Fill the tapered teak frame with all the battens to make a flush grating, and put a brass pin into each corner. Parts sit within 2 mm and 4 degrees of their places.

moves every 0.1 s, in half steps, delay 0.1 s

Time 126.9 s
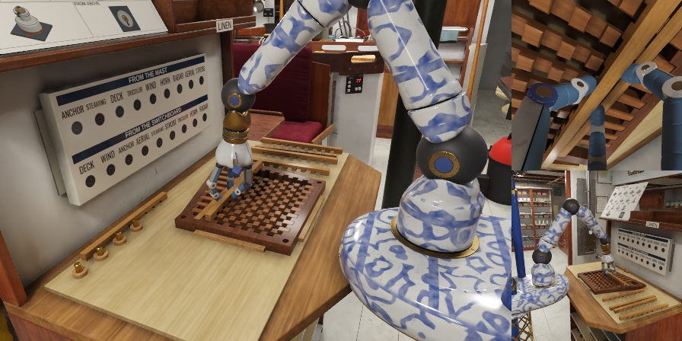C525 R483611448488599510409486539035t500491646i529517646m471518648e550494424

R499506498497500500500
R500508500496500501500
R498510501497500503500
R498510501
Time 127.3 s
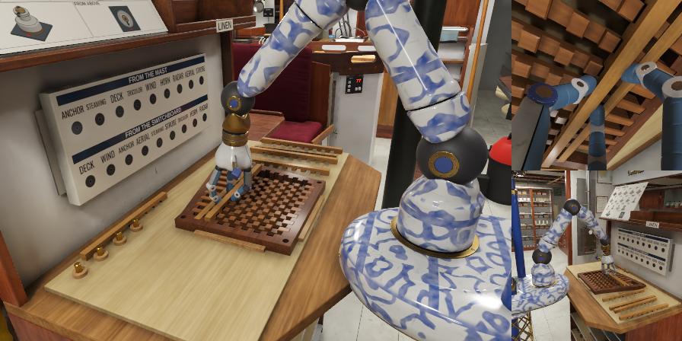C525 R483612447488599508409486539035t500491646i529517646m471518648e549495424

R498506501
hold
R498500501t500502500i500500501m499499498
Rt500503501
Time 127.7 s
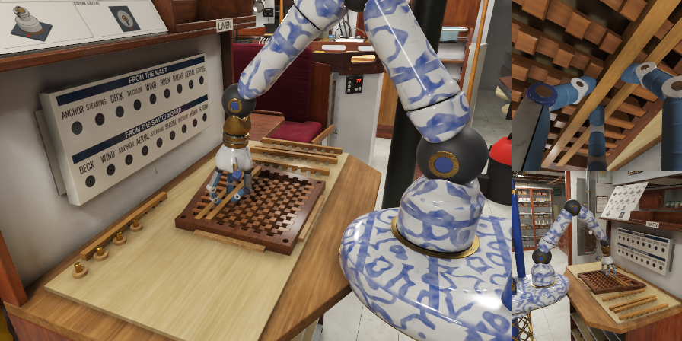C525 R483613447487599507409486539035t500491646i529517646m471517647e548495425

Rt500495500i502501500
Rt500492498i503501499m500499500
Rt500491497i505502498m501498501
Rt500492497m501499502
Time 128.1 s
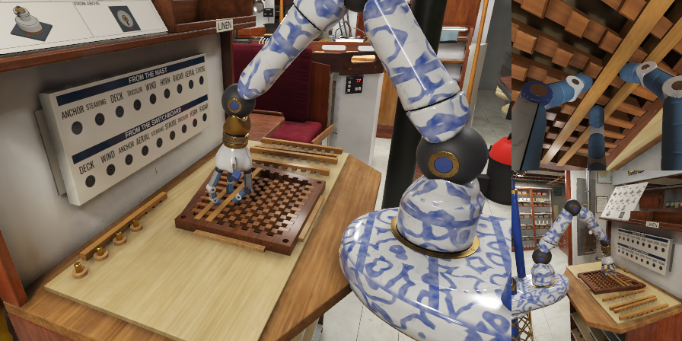C525 R483613448487599507409485539041t500484646i530517646m470517646e548496425

Rt500500499i505503500m501500502
Rt500504501i504503501
Ri503502502m501501500
Rt500503501i501502503
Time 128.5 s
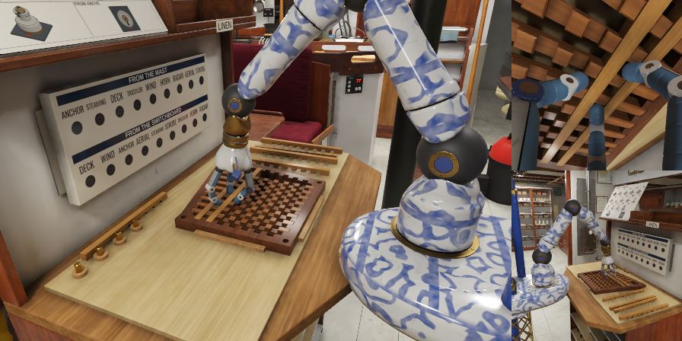C525 R483613448487599508409485539043t500483646i532518645m471517648e548495425

Ri498500503m500501499
Rt500501500i497500503
Ri497500502m499500500
Ri499500500
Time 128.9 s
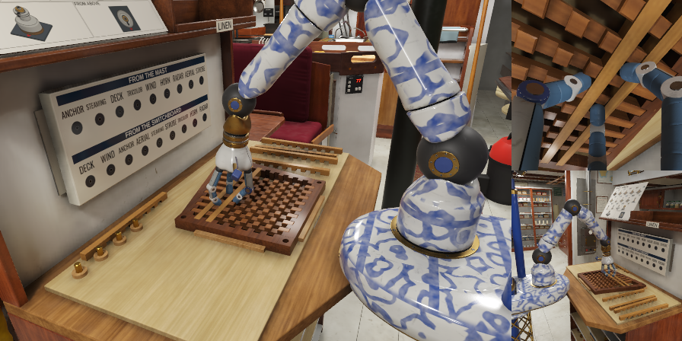C525 R483613447487599507409485539039t500485646i530517648m471518647e549495425

Ri501501498
R500498500i503503497
R501486504500498500500i506504497
R505472512500494500500i506504497
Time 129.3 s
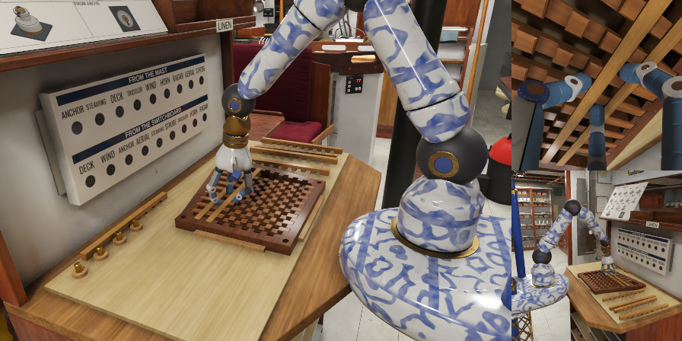C525 R483613447487599507409485539040t500485646i530518646m471517648e548495425

R524468537499478498500i502501500
R541474564497462497500i498498501m499500499
R554480585498452494500
R557486588498448494500i497498501
